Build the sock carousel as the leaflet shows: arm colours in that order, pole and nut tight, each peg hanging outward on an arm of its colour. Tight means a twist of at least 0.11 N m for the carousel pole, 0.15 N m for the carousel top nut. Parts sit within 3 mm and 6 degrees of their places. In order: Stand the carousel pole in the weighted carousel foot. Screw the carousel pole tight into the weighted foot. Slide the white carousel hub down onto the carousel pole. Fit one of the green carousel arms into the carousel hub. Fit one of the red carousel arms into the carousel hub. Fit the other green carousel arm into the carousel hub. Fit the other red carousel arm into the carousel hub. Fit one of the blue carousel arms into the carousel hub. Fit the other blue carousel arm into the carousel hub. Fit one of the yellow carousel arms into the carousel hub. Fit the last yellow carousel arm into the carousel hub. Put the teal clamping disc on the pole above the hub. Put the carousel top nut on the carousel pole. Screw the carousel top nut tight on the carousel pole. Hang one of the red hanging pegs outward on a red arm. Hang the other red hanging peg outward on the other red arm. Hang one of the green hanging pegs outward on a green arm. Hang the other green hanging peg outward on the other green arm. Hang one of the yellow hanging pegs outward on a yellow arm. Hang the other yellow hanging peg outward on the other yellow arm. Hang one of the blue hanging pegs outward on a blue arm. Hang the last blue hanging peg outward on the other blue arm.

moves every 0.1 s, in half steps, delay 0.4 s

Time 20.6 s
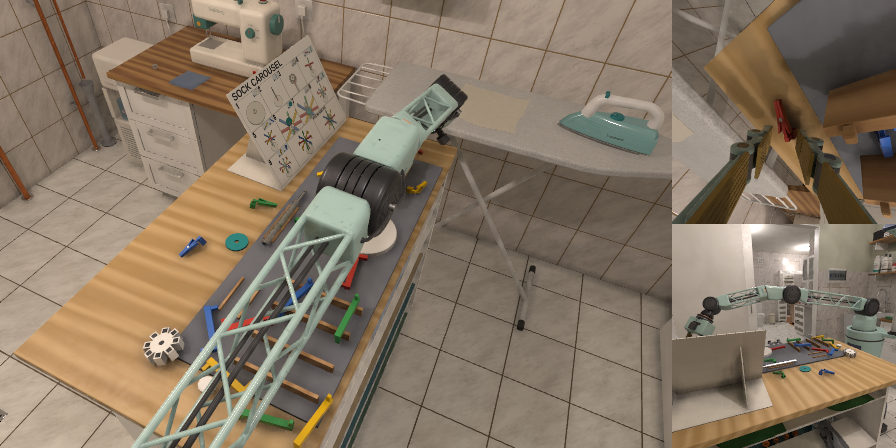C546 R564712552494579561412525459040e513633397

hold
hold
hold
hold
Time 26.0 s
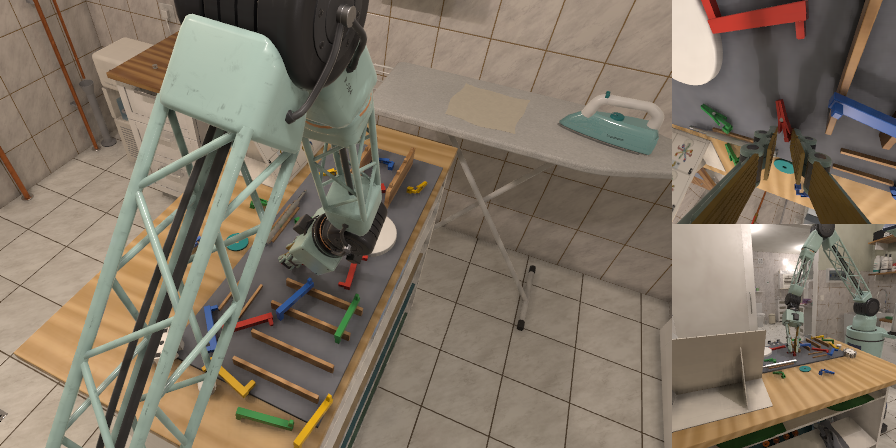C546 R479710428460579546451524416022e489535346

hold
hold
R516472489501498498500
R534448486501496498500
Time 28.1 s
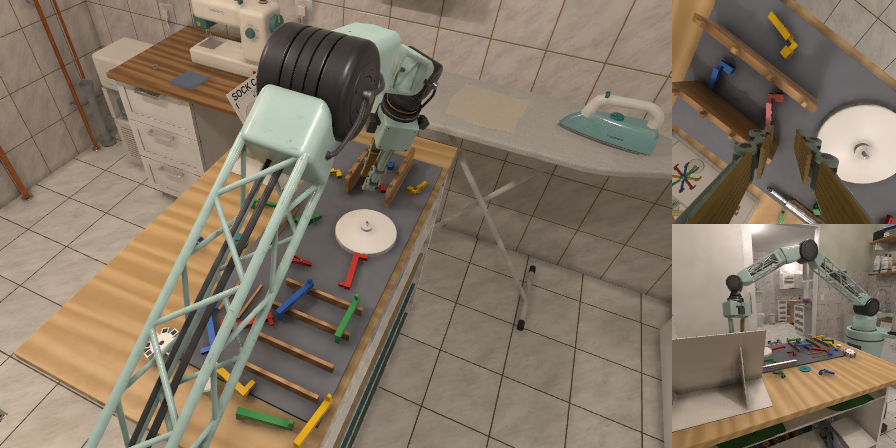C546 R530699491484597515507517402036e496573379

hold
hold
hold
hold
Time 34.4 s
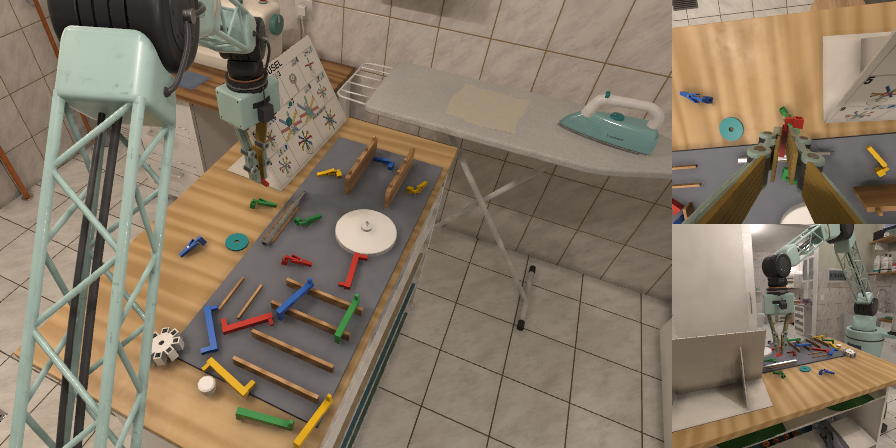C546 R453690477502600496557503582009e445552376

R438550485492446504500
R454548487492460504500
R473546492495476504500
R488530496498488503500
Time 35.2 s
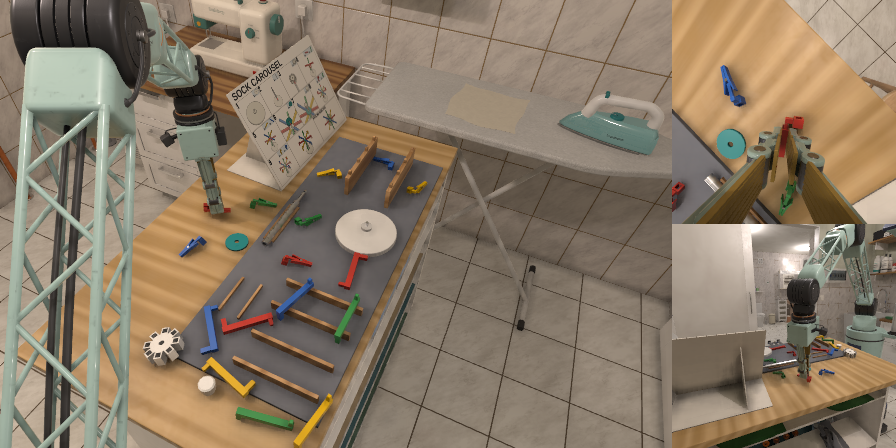C546 R427712471508598485477517596009e427563385

R499504502501500498500
R499508502
R498512499504500498500
R500510500
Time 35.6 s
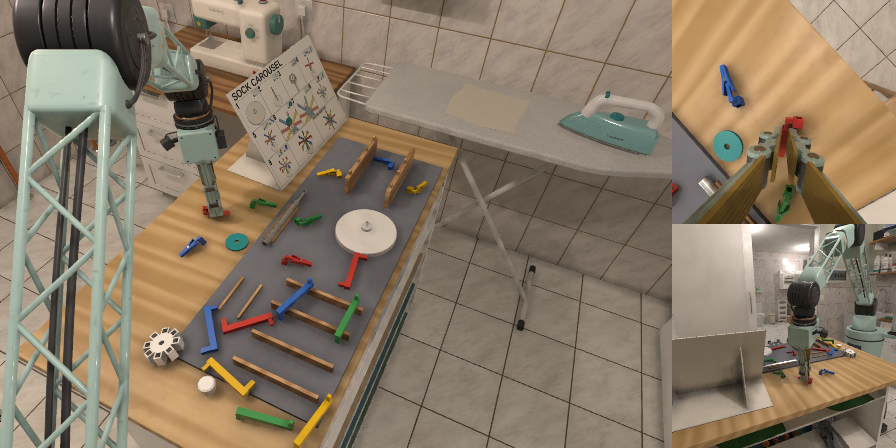C546 R426713470507599485476517596009e428563386

R500504500
hold
hold
R500502500500500500514
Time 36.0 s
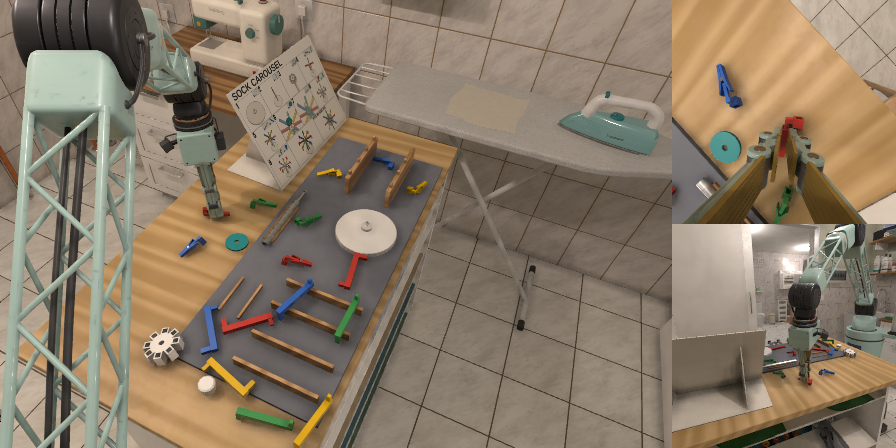C546 R426714471508599485476516596009e427564386

R500502500500500500513
hold
hold
hold
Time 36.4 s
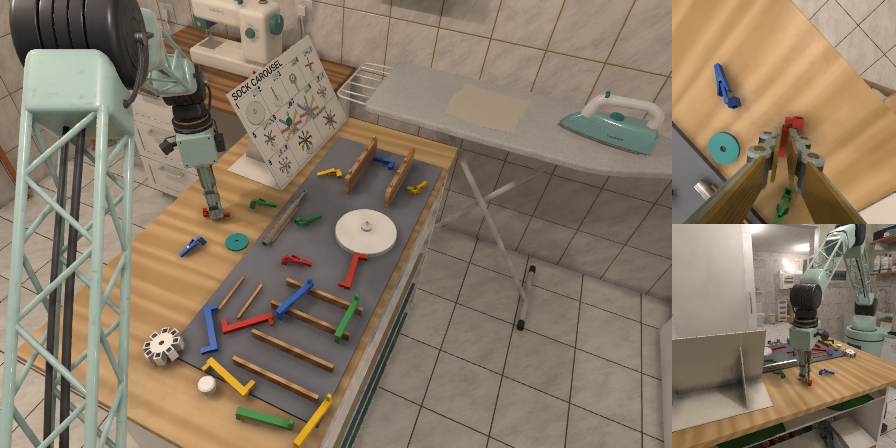C546 R426715470508599487476515596009e427563385

hold
hold
hold
R510466503500494500507
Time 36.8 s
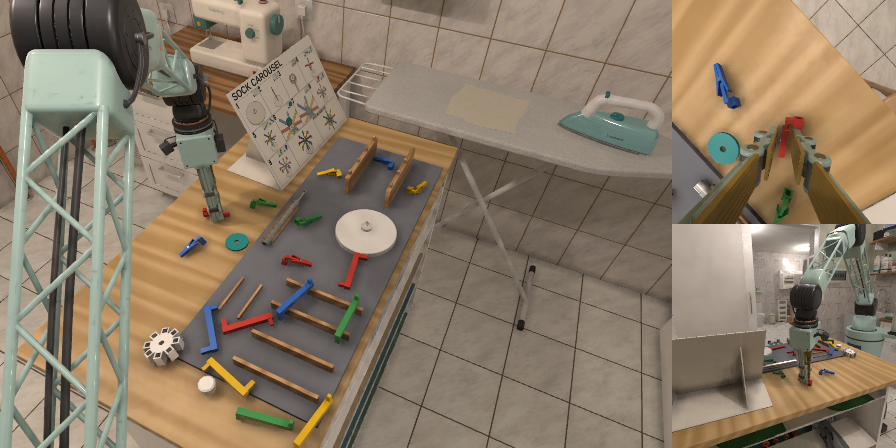C546 R426715470508599487476515596022e427563386

R525436507500484503500
R551436506501472508500
R576464503501460511500
R597482499503452512500
R607482499506448512500
R608486500507446508500
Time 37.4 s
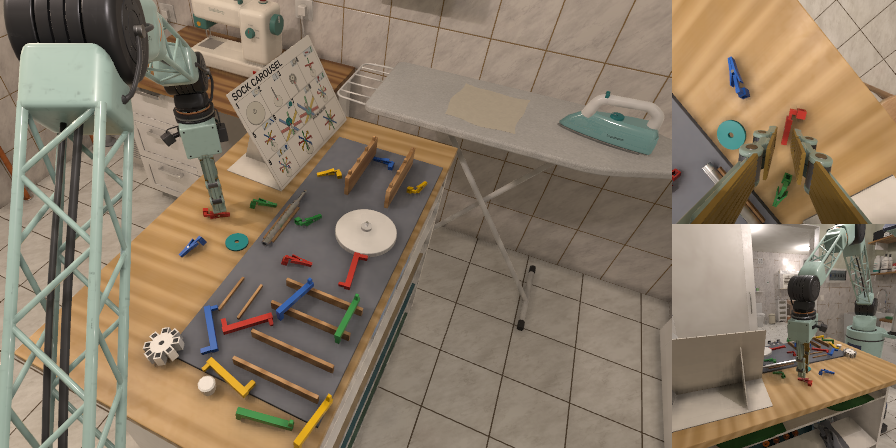C546 R429708471508599488470514594024e428560383

R607486499508446506500
R600484499509450505500
R590490499508456503500
R564512499507468501500
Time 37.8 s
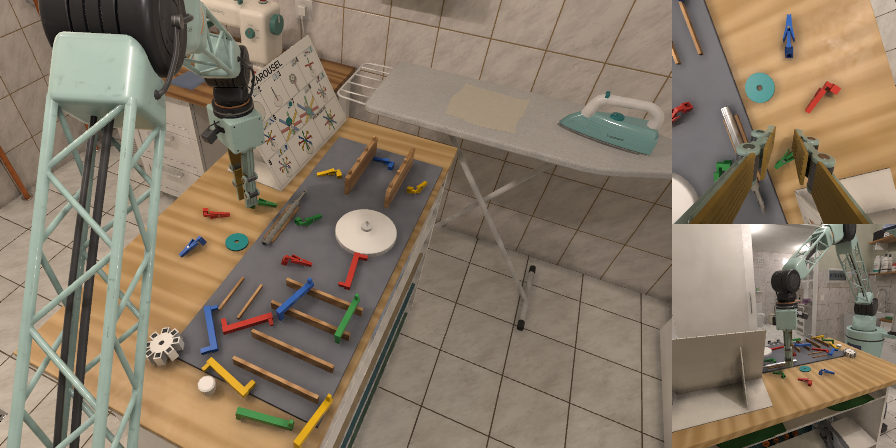C546 R451702472503600493435507575029e442554379

R538530499504480498500
R516524499
R504510501501498498500
R500498500501500498500
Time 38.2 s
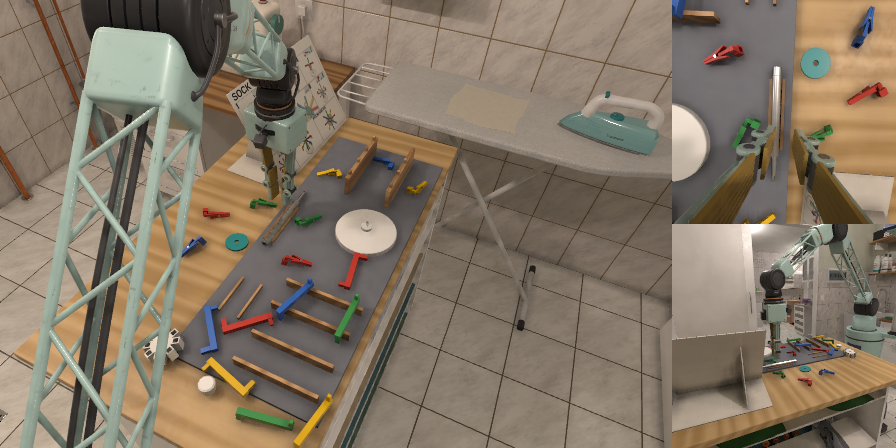C546 R472700471499600499412500547029e455551374

hold
R497504500
R498520499
R500538500
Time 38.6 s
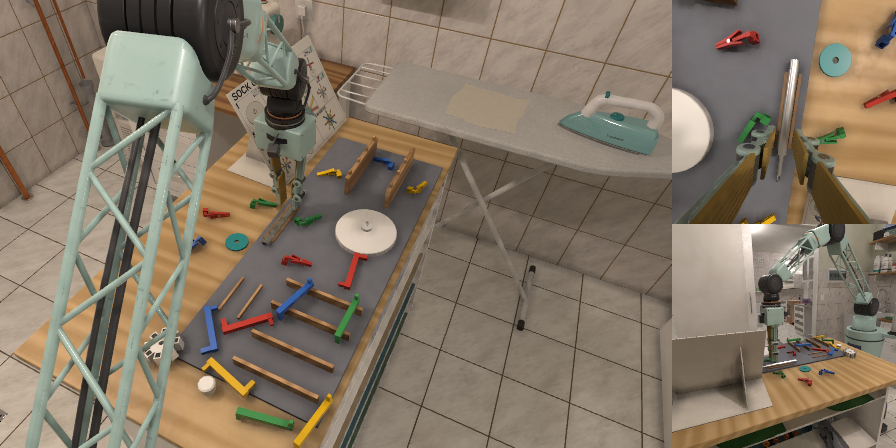C546 R475704471499600501409499542029e459552375

R499544502
R498532499
R498516499
R500506500
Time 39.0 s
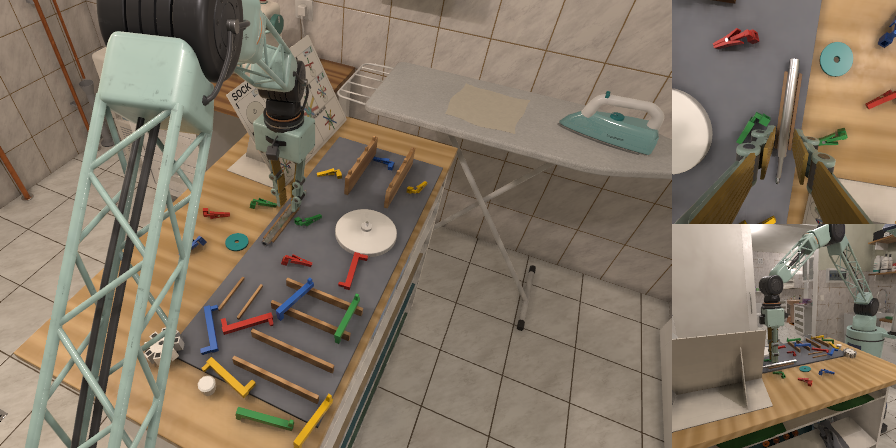C546 R475705471500600501409500542029e458553376

hold
hold
R500500500500500500471
hold
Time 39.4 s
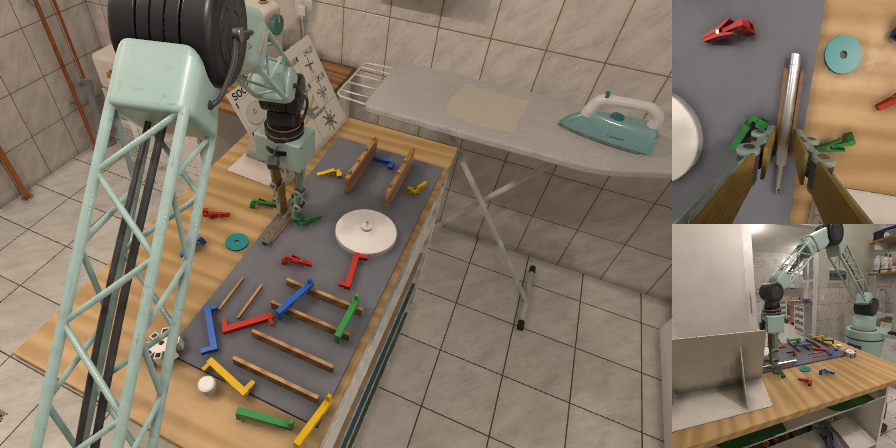C546 R475712471500600501409500542029e459556378

hold
hold
hold
hold
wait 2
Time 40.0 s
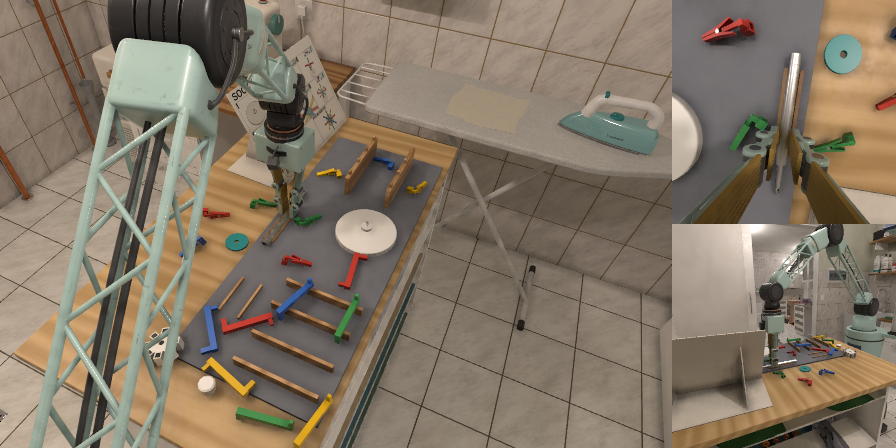C546 R475713471500600501409500542017e459556378

R508468496498504496500
R516438492493510489500
R528434486489522479500
R541458489487534467500
R549466485486540456500
R553464483489540449500
R553462483494540442500
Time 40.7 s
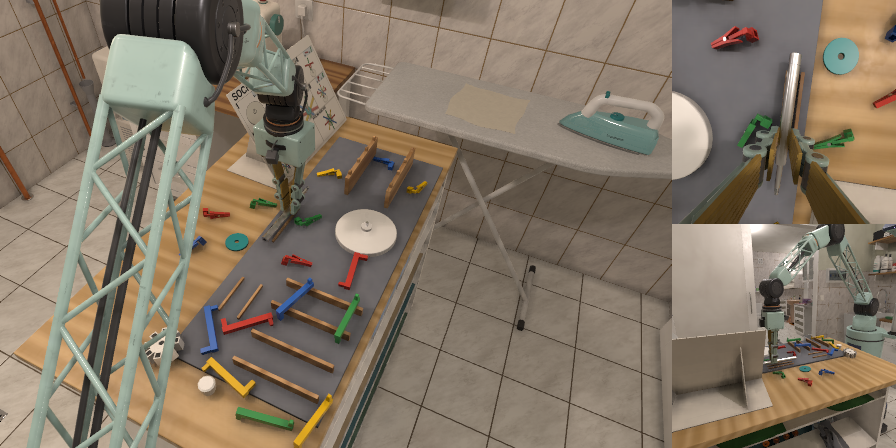C546 R476706470503600499411503545017e458553376

R553462483498540438500
R552462485502540436500
R552464485506536434500
R549462485513532431500
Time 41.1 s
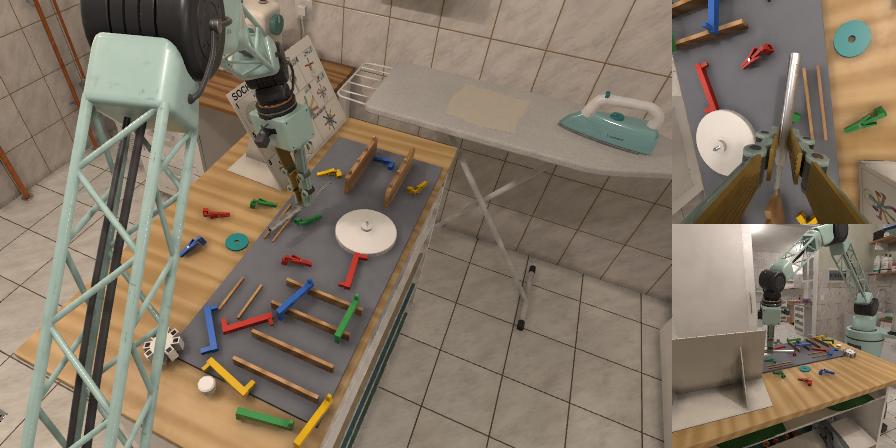C546 R485698467523597489427525564017e452554378

R548464487517528429500
R548462487519522429500
R545464487521516430500
R544464486525512431500
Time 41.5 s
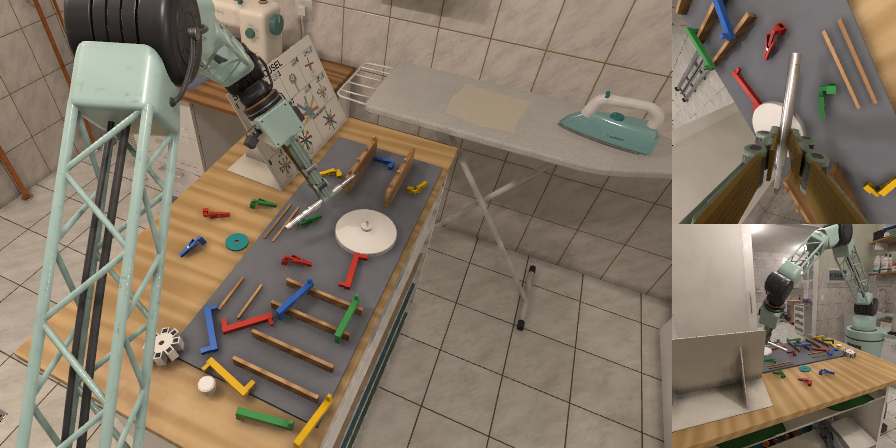C546 R498689463559578477470547583017e444560383

R545466487528506431500
R544466489529500436500
R540472488527496442500
R527490491521496456500
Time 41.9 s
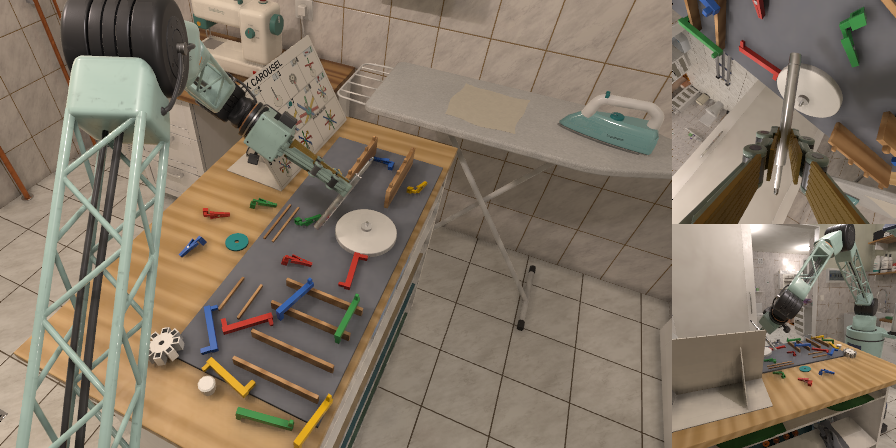C546 R509681460585547474507538592017e437568389

R515512497514496473500
R506514499507498485500
hold
hold
